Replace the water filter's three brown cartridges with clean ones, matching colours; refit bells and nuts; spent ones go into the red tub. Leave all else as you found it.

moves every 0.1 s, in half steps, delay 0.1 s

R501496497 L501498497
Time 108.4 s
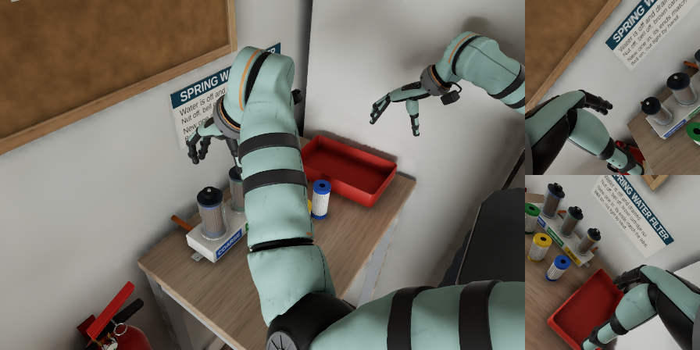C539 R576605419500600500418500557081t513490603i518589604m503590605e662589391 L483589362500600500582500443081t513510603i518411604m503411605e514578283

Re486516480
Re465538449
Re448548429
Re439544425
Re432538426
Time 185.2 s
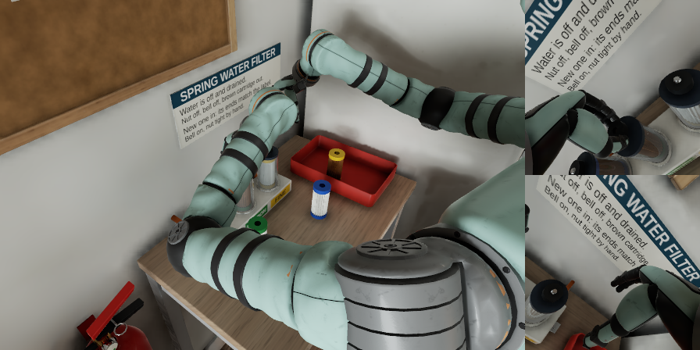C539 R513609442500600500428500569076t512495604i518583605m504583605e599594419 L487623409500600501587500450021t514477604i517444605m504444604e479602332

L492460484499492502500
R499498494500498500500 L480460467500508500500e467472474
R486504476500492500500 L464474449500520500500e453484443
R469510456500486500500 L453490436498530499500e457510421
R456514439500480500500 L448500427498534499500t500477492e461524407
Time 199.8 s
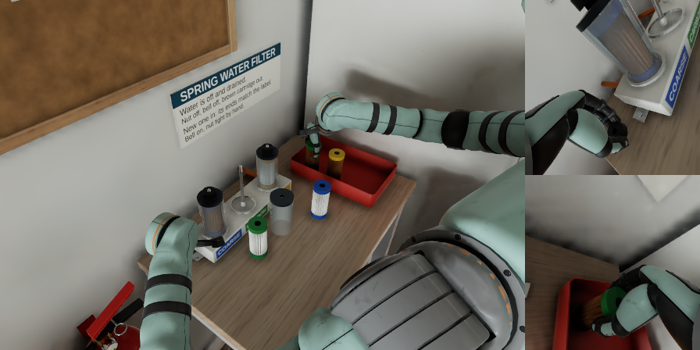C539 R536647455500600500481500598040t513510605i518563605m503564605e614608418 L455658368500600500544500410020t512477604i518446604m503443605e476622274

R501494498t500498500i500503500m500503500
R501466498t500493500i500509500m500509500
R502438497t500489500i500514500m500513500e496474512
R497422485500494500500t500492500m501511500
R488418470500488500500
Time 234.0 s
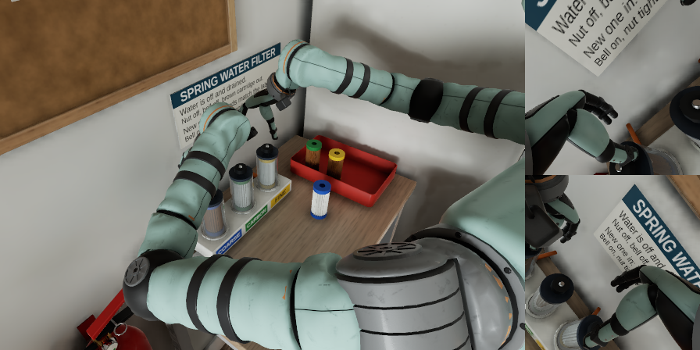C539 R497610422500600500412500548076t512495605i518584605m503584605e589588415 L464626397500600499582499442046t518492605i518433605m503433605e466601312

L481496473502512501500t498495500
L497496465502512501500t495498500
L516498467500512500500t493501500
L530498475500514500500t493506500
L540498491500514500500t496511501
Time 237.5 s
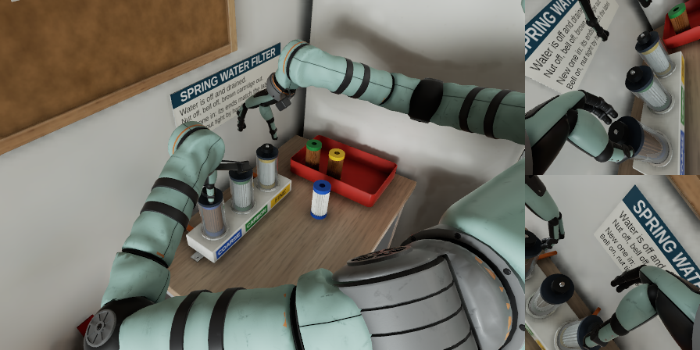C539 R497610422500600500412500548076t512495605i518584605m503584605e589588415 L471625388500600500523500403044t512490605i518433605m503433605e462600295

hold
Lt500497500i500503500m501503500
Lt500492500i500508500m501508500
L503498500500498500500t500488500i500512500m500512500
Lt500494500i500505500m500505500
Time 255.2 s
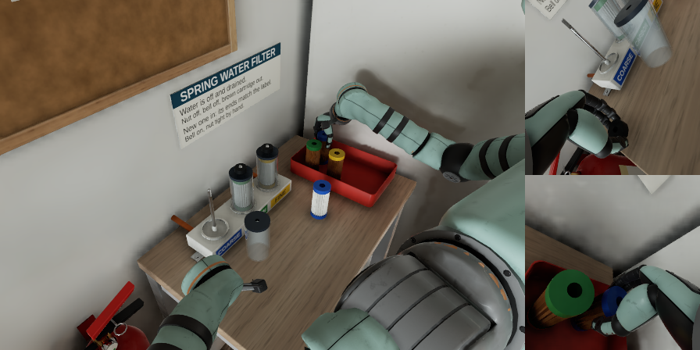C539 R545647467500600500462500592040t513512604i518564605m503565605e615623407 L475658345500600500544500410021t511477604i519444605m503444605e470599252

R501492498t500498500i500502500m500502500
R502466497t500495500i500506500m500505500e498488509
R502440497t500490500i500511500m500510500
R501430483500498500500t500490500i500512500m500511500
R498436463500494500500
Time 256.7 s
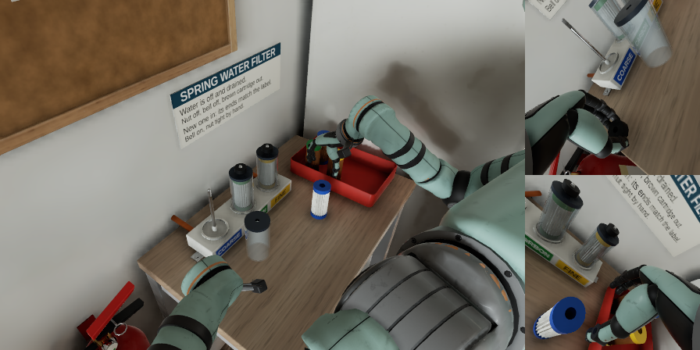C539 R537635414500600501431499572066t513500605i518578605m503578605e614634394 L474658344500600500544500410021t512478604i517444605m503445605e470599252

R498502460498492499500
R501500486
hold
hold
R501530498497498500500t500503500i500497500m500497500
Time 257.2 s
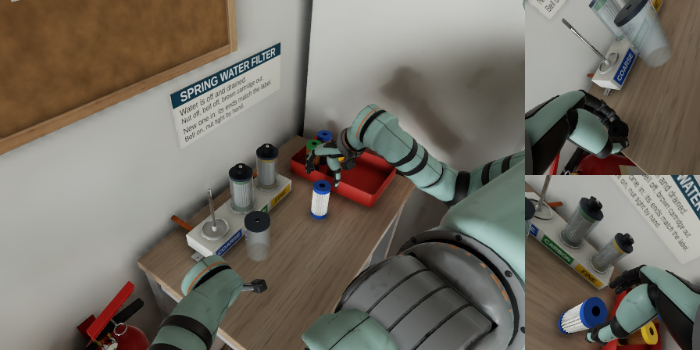C539 R537635410500600501429500571066t513500605i518578605m503578605e614634394 L474658345500600500544500410021t512478604i517444605m503445605e470599252

R501560498t500508500i500492500m500492500
R503556500t500512500i500488500m500488500
R504540501t500512500i500488500m500488500
R503522500t500506500i500493500m500496500
R501510498t500506499i500496499m500498499
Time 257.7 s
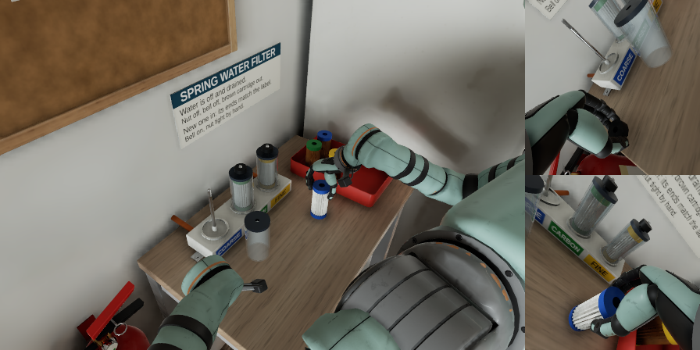C539 R536648410500600500429500570041t513512605i518565605m503565605e621636393 L475658345500600500544500410021t512478604i517444605m503445605e470599252

Rt501515497i499491498m500495498
R503498500t502525494i499485497m500492498
Rt502525494i499484497m500492498
R503492500t502525493i500482496m501490498
R498470499t501526493i500482496m501489498
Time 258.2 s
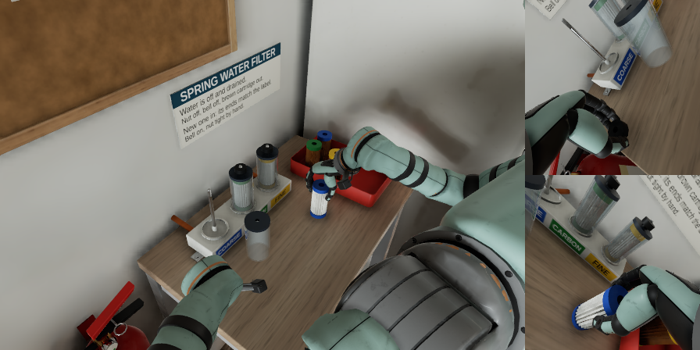C539 R536648410500600499429500570036t513515604i518563605m503564605e621636393 L475658345500600500544500410021t512478604i517444605m503445605e470599252

R491444495500498500500e465488509
R470430487500494500500t502526493e443476514
R447426480500490500500t502525493i499484496m500491497e431456530
R434428474500488500500t503522495i499486497m500492498e429438543
R430432473500486500500t502520495i499487497e430430542
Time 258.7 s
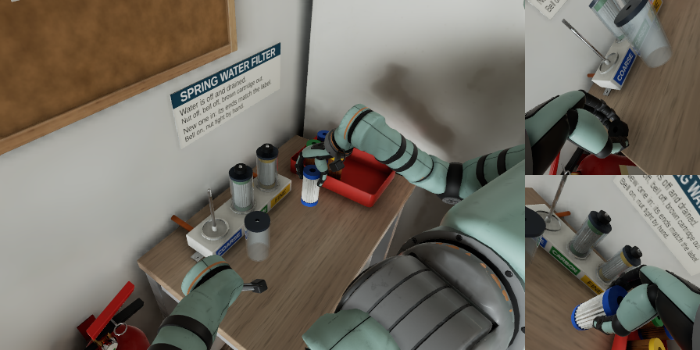C539 R525631406500600500424501565036t512515604i519563605m503564605e606626400 L474658344500600500544500410021t512478604i517444605m503445605e470599252

R428436472499484502500t502519496i499488498e434420543
R428436472500486503500t502518496i499489498m500493498e440408542
R430436473500486503500e440404532
R430436473499486502500e442398523
R426438471499484502500e443394514
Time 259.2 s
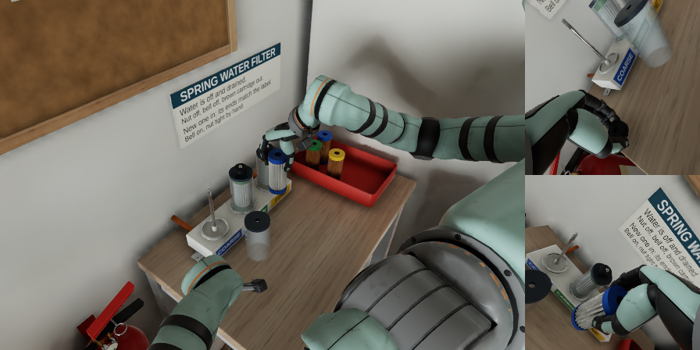C539 R502613399501600500415501553036t513515604i518563605m503564605e588601409 L474658344500600500544500410021t512478604i517444605m503445605e470599252

R425440470499484502500t501521495i499487497e445392503
R421448472499484502500i499486497m501492498e443410482
R416458471500484503500t502522495e441438459
R418472469499484504500
R422484470499484504500
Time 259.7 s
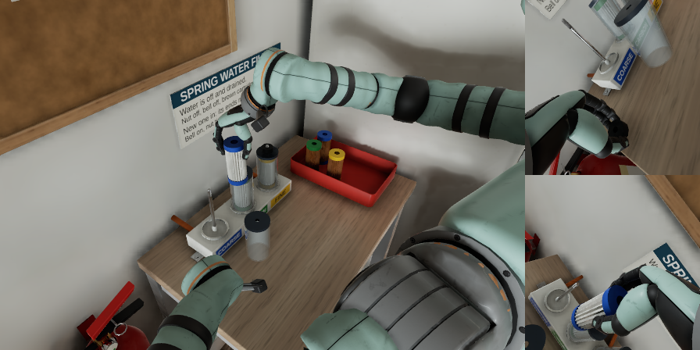C539 R479603391501600499408502540036t513515604i518563605m504564605e571579402 L474658344500600500544500410021t512478604i517444605m503445605e470599252

R438496475500486503500e457468444
R455504483500490503500e472470458
R476502492e486482476
hold
hold
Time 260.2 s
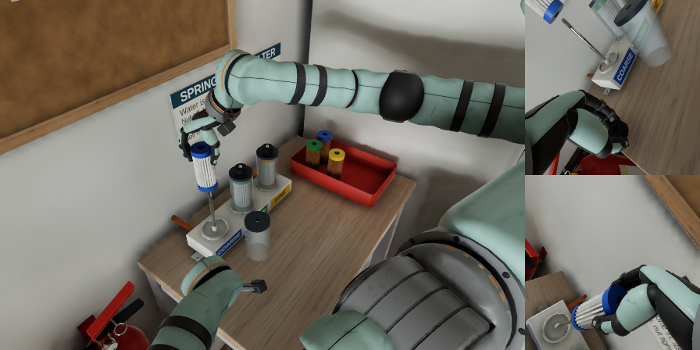C539 R470603388501600499406501534036t514515604i518563605m504564605e564573393 L474658344500600500544500410021t512478604i517444605m503445605e470599252

hold
Lt502479493m501505498
hold
R504500498502500501500
R506504495
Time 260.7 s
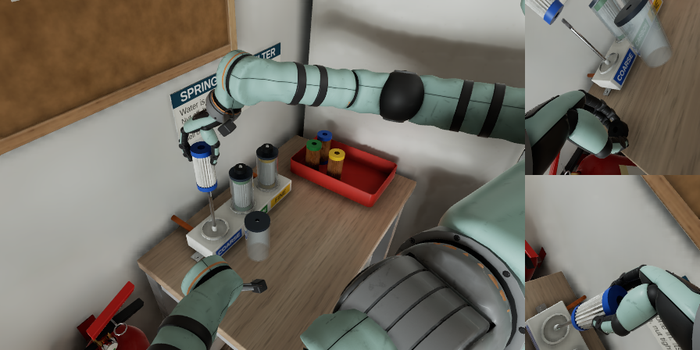C539 R470604388500600500406500534036t514515604i518563605m504564605e564574393 L474658344500600500544500410021t511478604i517444605m503445604e470599252

R508510496503500500500e500498503
R507516498e500496503
R504532498e502502501
R504556498e503512502
R503576500e504526498
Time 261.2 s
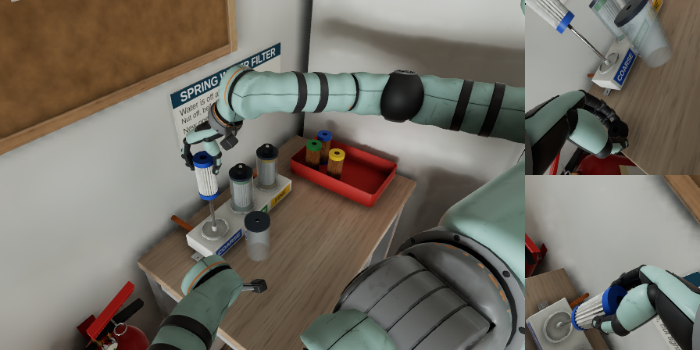C539 R471613387500600501406500534036t514515604i518563605m504564605e565575394 L474658344500600500544500410021t511478604i517444605m503445604e470599252

R503590500t501521495e504528495
R504590501e498518493
R506576499e496510489
R504552498e494506488
R504530498e496504489
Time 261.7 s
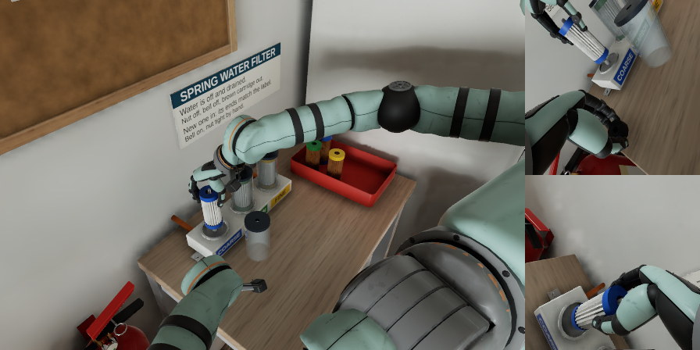C539 R471635387500600501406500534036t513515604i518563605m504564605e565579393 L474658345500600500544500410021t511478604i517444605m503445604e470599252

R504518501e496504492
R503510500e496500492
R503506500e495500494
Re498500496
hold
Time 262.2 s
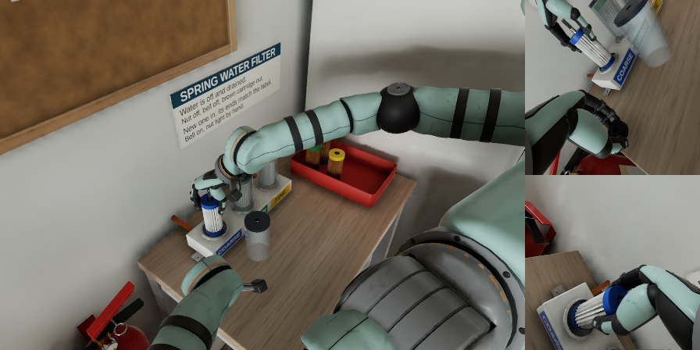C539 R471639387500600501406500534036t513515604i518563605m504564605e564579392 L475658344500600500544500410021t511478604i517444605m503445604e470599252

hold
R504500498500498500500t500511498i500493499m500496499
R504500498500496500500t500501500i500500501m500499500
R504500498500498500500t500499500i500501500m500501500
R504500501500502500500t500499500i500501500m500502500
Rt500498500i500502499m500502500
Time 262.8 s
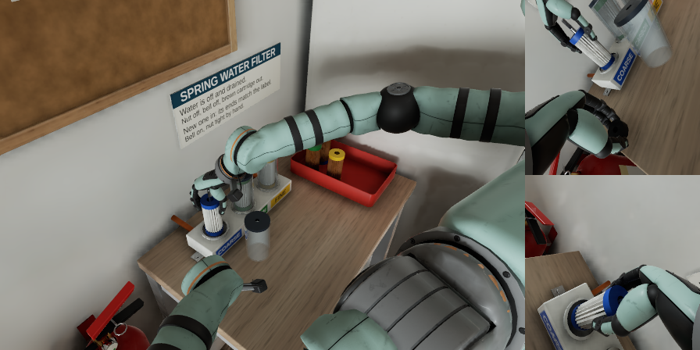C539 R470639387500600501406500533041t513512604i518565605m503566605e565579392 L474658344500600500544500410021t511478604i517444605m503445604e470599252

R504494498t500498500i500503500m500503500
R504468498t500492500i500508500m500508500
R506442499t500488500i500513500m500513500e501460508 Lt504478493i500517494m501506498
R514432495t500485500i500515500m500515500
R526438492499500502500m500510500
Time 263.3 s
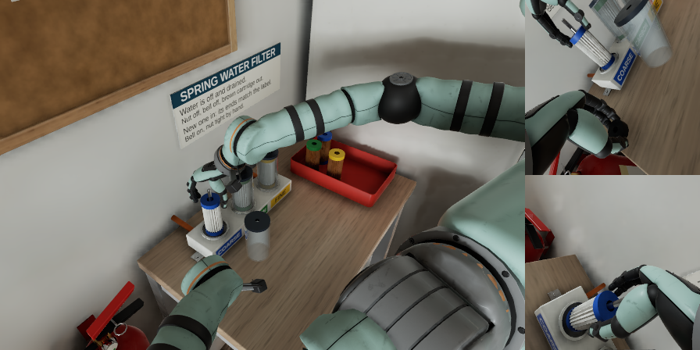C539 R471629387500600501406500534066t513501605i518578606m503579605e566572395 L474658344500600500544500410021t512478604i519444605m503445605e470599252

R548470484
R569506480
R584526476
R586532473
R575530475i499499500 Lt504479493i497516494
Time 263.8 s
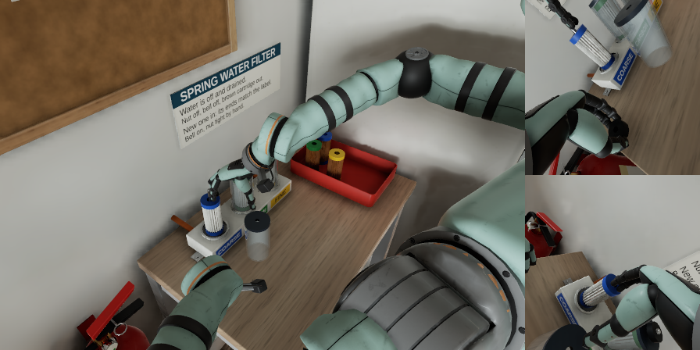C539 R491631380498600501406498534077t513495604i518584605m503584605e576568408 L475658345500600500544500410021t512478604i520444605m503445605e470599252

R557522481
R534512488
hold
hold
hold
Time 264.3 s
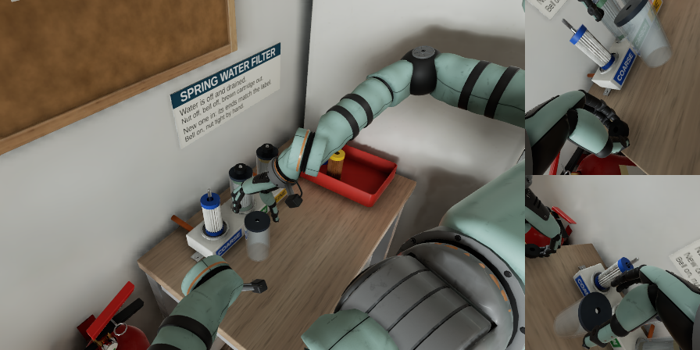C539 R497634379499600500406499534076t513495604i518583605m503584605e579569411 L474658344500600500544500410021t513478604i517444605m503445604e470599252

R501526498t500503500i500497500m500497500e493512492
R501554498500502497500t500509500i500491500m500492500e490532490
R503552500t500512500i500488500m500488500e493536492
R503536500t500511500i500488500m500488500
R503520500t500502500i500498500m500499500
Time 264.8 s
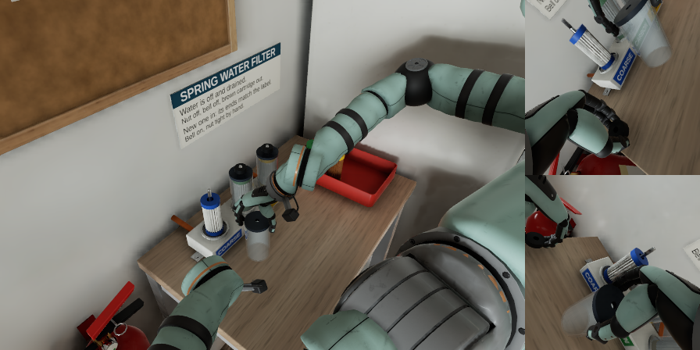C539 R496645378501600500406501534054t513505605i518571605m503572605e577575409 L474658345500600500544500410021t513478604i517444605m503445604e470599252

R503510500t500509500i500496500m500500499
Rt501521498i500490499m500497499
Rt501527496i499484498m500493499
R503498500
R503494500t502528495i499479497m500488499
R502470501 Lt501479493m500505498
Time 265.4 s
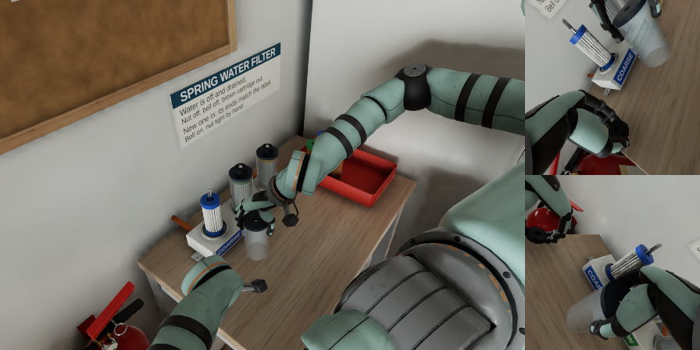C539 R496646378501600500406501535051t513509605i518571605m503572605e577576409 L474658344500600500544500410021t513478604i517444605m503445604e470599252

R499440502
R492416504t502528494m501490498
R485404503
R478400506
R473400509
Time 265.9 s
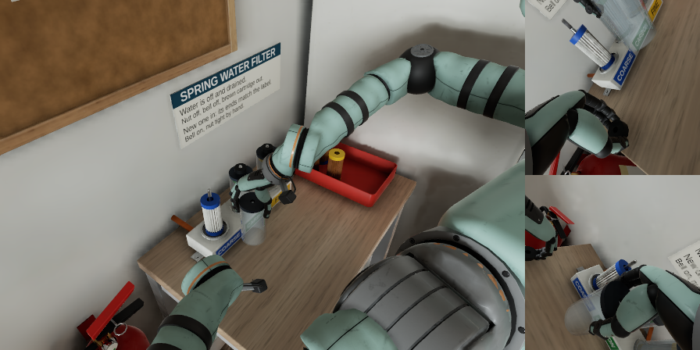C539 R493627380501600500406501535050t513508605i518570605m503571605e577563409 L475658344500600500544500410021t512478604i517444605m503445604e470599252

R471400511e492448484
R471402511t501526495i499482497m501491498e490450480
R462416513t501524496i500484498m501492499e482470474
R448436518t501523497e468490463
R436468521t501522497i499485498m500493499e457512451
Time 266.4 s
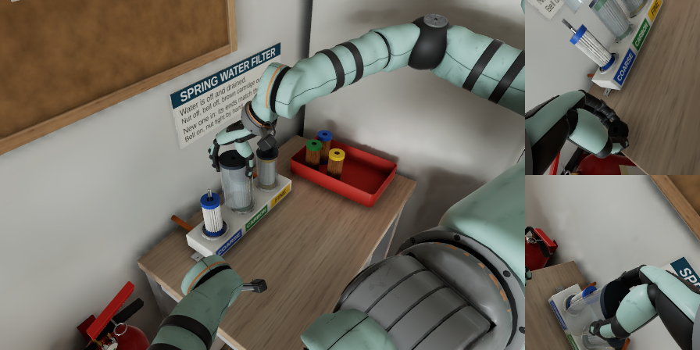C539 R483603383501600500406501535050t513508604i518570605m504571605e573553403 L475658344500600500544500410021t512478604i517444605m503445604e470599252

R433500521500500503500i499486498e453528446
R454528517
R478542508t502524497i499484498m500492499
R495528504t502526496i499483498
Rm501491498
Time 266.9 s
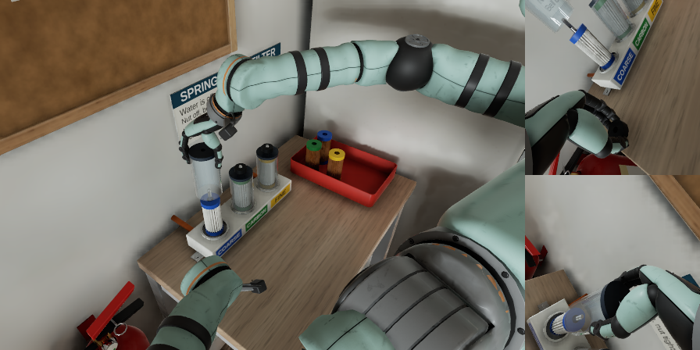C539 R470607388501600500406501534051t513507605i518570605m503571605e565560394 L474658344500600500544500410021t512478604i517444605m503445604e470599252

Rt502528495i499482497
Rt502529494i499481497m501490498
R504500498
R505504496503500500500
R506510495506500499500
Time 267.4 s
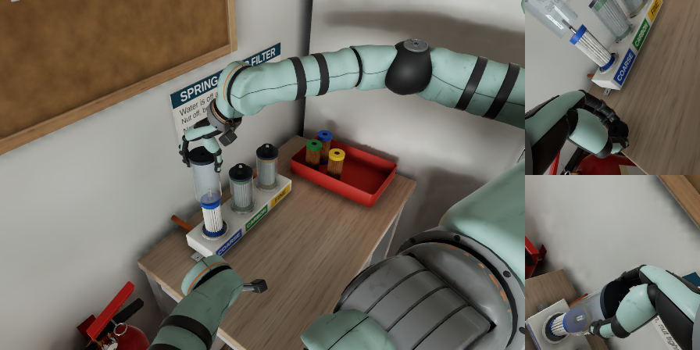C539 R470609387501600501406500534050t513508605i518570605m503571605e565561394 L474658344500600500544500410021t512478604i517444605m503445604e470599252

R506518495504500498500t502527495m500491498
R506526499t502526495i500482497
R504546501t501525496i500483498m500492499
R504564498t501524496i499484498
R504564498t501523496i499485498
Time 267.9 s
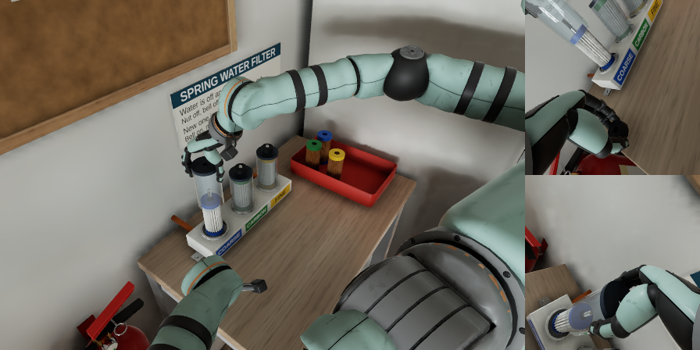C539 R471618387502600502406501534050t513508605i518570605m503571605e565567394 L474658344500600500544500410021t512478604i517444605m503445604e470599252

R503552500
R503532500
R504514498
hold
hold
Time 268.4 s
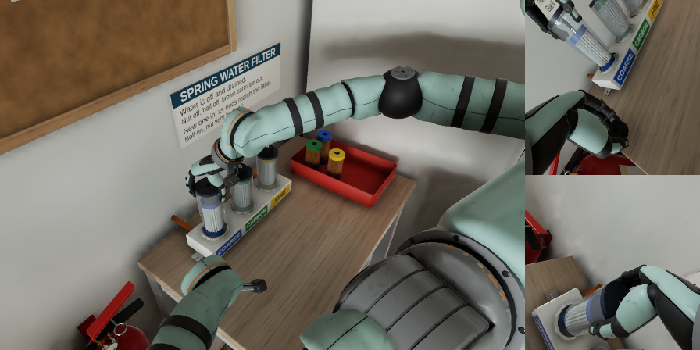C539 R471629387502600503406501534051t513507604i518570605m503571605e564572393 L474658344500600500544500410021t512478604i517444605m503445604e470599252

hold
R504498501
R504502501
R503512500499500502500
R504522498
R506522499
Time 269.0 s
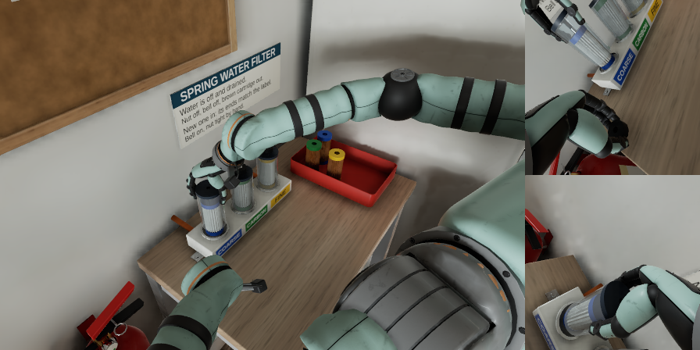C539 R471632387501600502406500534051t513507604i518570605m503571605e564574393 L474658344500600500544500410021t512478604i517444605m503445604e470599252

R504516498500498500500
R501508498500484500500
R503500500500470500500
R504496501500466500500e507508508
R506496502500470500500
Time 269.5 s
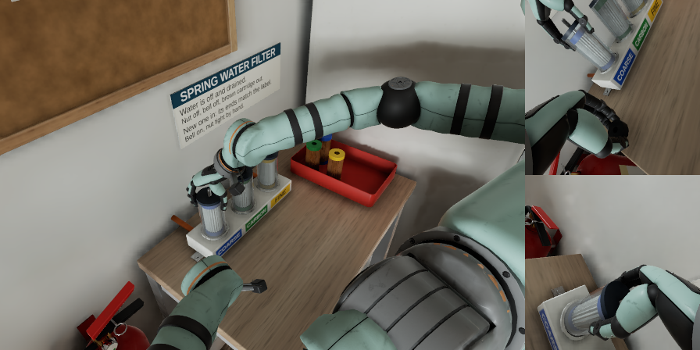C539 R471636387501600502402501520051t513507604i518570605m503571605e565577394 L474658344500600500544500410021t512478604i517444605m503445604e470599252

R504496501500494500500
R503496500500522500500
R504500498500534500500
R504504498500534503500
R503504500500522503500
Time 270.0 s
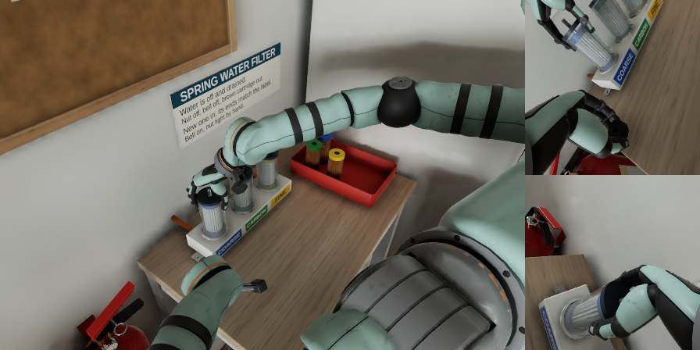C539 R471636387501600502404501528051t513507604i518570605m503571605e564576392 L474658344500600500544500410021t512478604i517444605m503445604e470599252

hold
hold
R503500500501498498500t500517498i499489499m501494499
R504500498501496498500t500506500i500496500m500498500
R504500498500498500500t500499500i500501500m500501500
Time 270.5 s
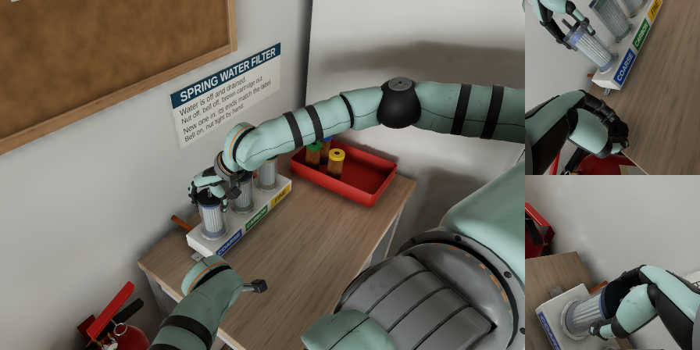C539 R471636387501600502406500534051t513507604i518570605m503571605e564576392 L475658344500600500544500410021t512478604i517444605m503445604e470599252

R504500501500502500500t500499500i500501500m500501500
Rt500499500i500502500m500502500
Rt500498500i500502500m500502500
R504496498t500494500i500506500m500505500
R504490498t500490500i500510500m500510500 L503492502500498500500
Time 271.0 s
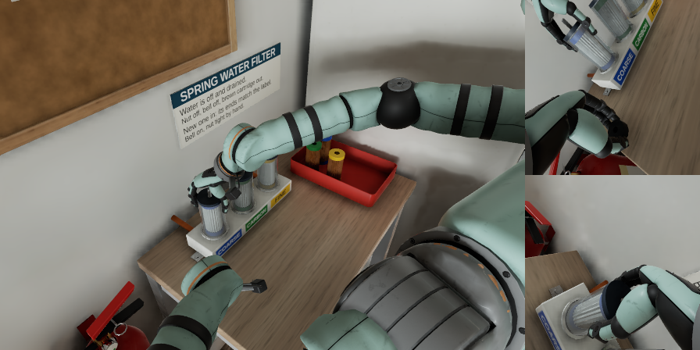C539 R471637387501600502406501534059t513503604i518574605m503575605e564576392 L474658344500600500544500410021t512478604i517444605m503445604e470599252

R503464500499500502500t500491500i500509500m500509500 L501476521500490500500
R504436501t500495500e504462511 L497456543500480500500
R511420509496502502500t500499500e510450520 L498438562500472500500
R520418520 L498428572499468502500
R537436544499504502500 L497424576499466502500
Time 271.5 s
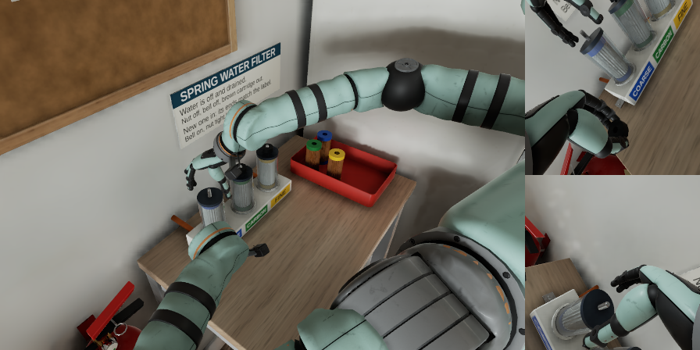C539 R472621389500600501406500535076t513495604i518583605m503583605e567566397 L473646357500600500561499421021t512478604i517444605m503445604e466604267

R553458566499508502500 L497424576502464501500
R561470578498510499500 L497422576500464503500
R565474583498510499500 L495422575499466502500
R566476584500510500500 L497424573499466502500
R564478580501510498500e557482544 L496426570502466501500
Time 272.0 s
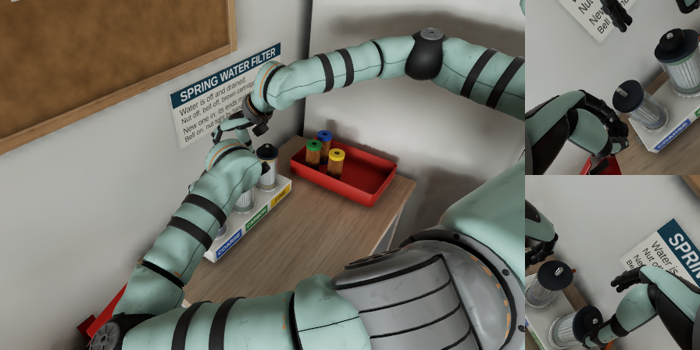C539 R490612412499600501410499544076t513495604i518583605m503583605e583560414 L472624380501600499586499448021t512478604i517444605m503445604e463601299

R556480568500508497500e548484532 L496436560502470501500
R544482551498506499500 L499450544500478503500
R525490530 L500470523502488501500
R509496507
L502496497
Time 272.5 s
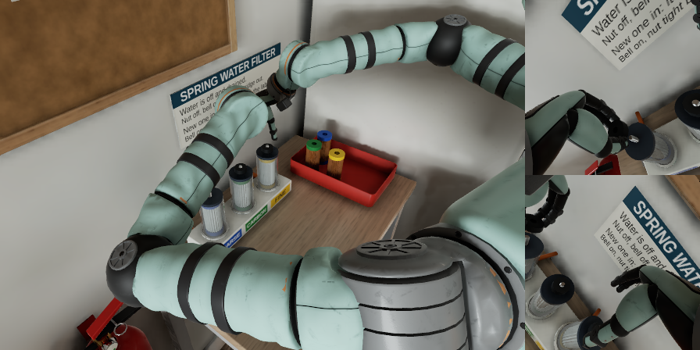C539 R497610422499600500412500547076t513495604i518583605m503583605e592558419 L471616389500600500592500461021t512478604i517444605m503445604e464593313

hold
hold
hold
hold
L504498498
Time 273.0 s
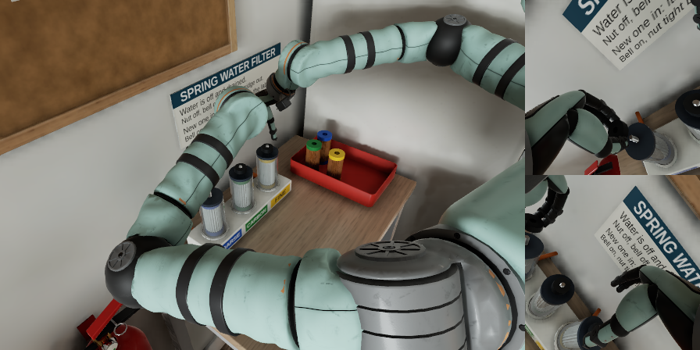C539 R497610422500600500412500547076t513495604i518583605m503583605e592558419 L471616389500600500592500461021t512478604i517444605m503445604e464593313

hold
hold
hold
L504508498
L505520496
L504520498
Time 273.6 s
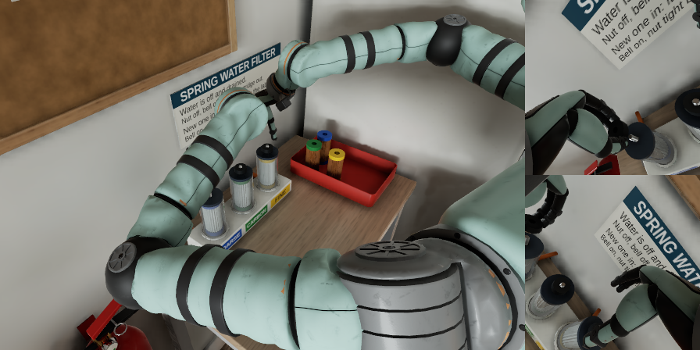C539 R497610422500600500412500547076t513495604i518583605m503583605e592558419 L471618388500600500592500461021t512478604i517444605m503445604e464595313

L502516497
L502514497
L503512500
L503512500
L504514498
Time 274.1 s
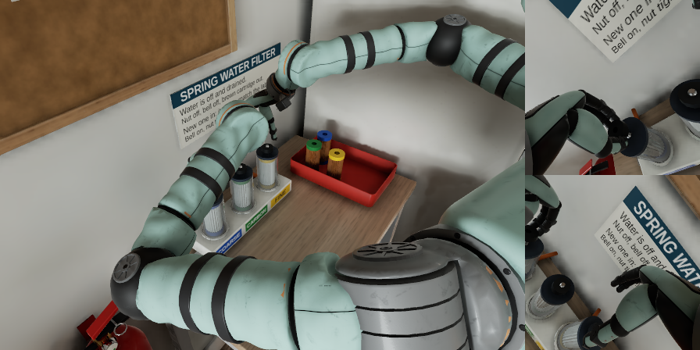C539 R497610422500600500412500547076t513495604i518583605m503583605e592558419 L471623388500600500592500461021t512478604i517444605m503445604e465598312

L503510500
L503506500500508500500
L504502498500544500500
L504498498500584500500
L504498498500602500500t503478493i500518494m501506498
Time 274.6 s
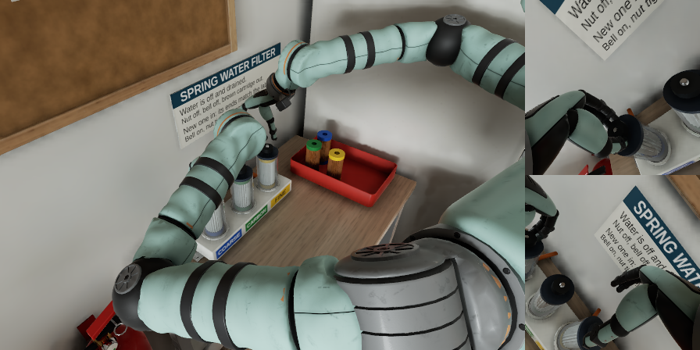C539 R497610422500600500412500547076t513495604i518583605m503583605e592558419 L471626388501600500580499441021t511478604i517444605m502445604e464601304

L504498498502598501500
L503496500503562500500
hold
hold
Li499516494
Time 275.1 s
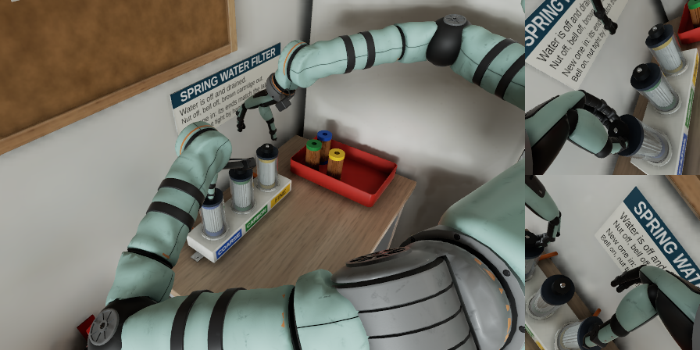C539 R497610422500600500412500547076t513495604i518583605m503583605e592558419 L471626388500600500536500407021t511478604i518445605m503445604e463601296

L502496501t502483495i499512496m501504498
L497496510499500502500t501494499i500504499m500501500
L490496523t500501500i500499500m500499500
L476496522500496500500m500497501
L465498516502492501500t500495499i500495500m500496500
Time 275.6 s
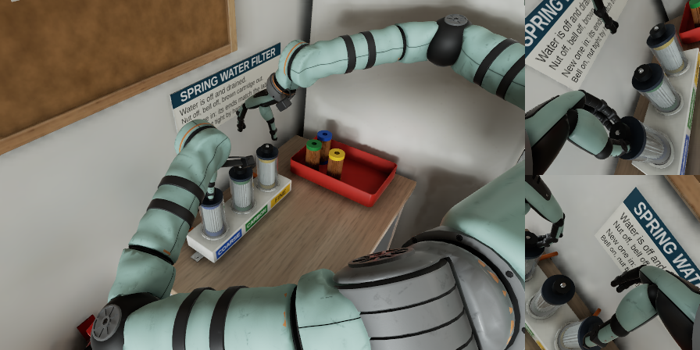C539 R497609421500600500412499547076t513495604i518583605m503583605e592558419 L469625391500600500537500407033t512490605i518445605m503445604e463601299

L466498521502490501500t499492499i500496500m500497500
L478498531500488500500t501494499i500493500m500494500
L500496533499488502500t504500500i500490501m500491501
L518494529500490503500m500492501
L532494514502490501500
